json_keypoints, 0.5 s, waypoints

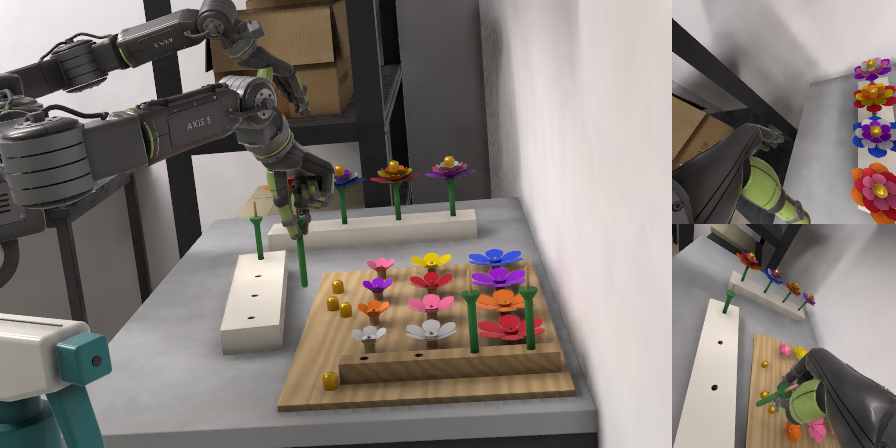R 359 -428 142, 1 -1 -100, 94 35 0, 0, tips 15 36 124, 16 56 126, 7 44 66, -10 41 59, -22 41 54. L 646 36 235, 0 0 -100, -100 0 0, 96, tips 15 12 123, 21 -106 124, 4 -106 125, -13 -107 122, -28 -104 102. Base. Camera -398 -1589 482, 56 79 -24, 80 -59 -10
{"right": {"points": [357.8, -426.5, 262.3, 349.2, -431.5, 142.3, 367.9, -424.5, 142.3], "thumb": [15.2, 35.6, 124.4], "index": [16.0, 56.5, 125.5], "middle": [6.8, 43.8, 66.0], "ring": [-10.3, 41.0, 59.2], "little": [-21.6, 41.0, 53.6]}, "left": {"points": [646.3, 36.0, 355.4, 588.0, 36.3, 235.5, 704.0, 36.3, 235.3], "thumb": [15.1, 12.0, 123.1], "index": [21.1, -105.6, 124.2], "middle": [4.0, -106.2, 125.3], "ring": [-12.6, -106.9, 121.5], "little": [-28.2, -104.4, 102.2]}, "base": [0.0, 0.0, 0.000]}

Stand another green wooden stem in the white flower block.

{"right": {"points": [372.2, -306.9, 262.3, 365.1, -314.0, 142.3, 381.0, -301.8, 142.3], "thumb": [15.8, 42.2, 122.6], "index": [17.0, 49.8, 123.5], "middle": [6.7, 43.7, 66.5], "ring": [-10.0, 40.8, 59.3], "little": [-20.8, 40.2, 54.3]}, "left": {"points": [647.0, 35.8, 355.9, 588.8, 36.0, 236.0, 704.8, 36.0, 235.8]}, "base": [0.1, 0.3, 0.000]}
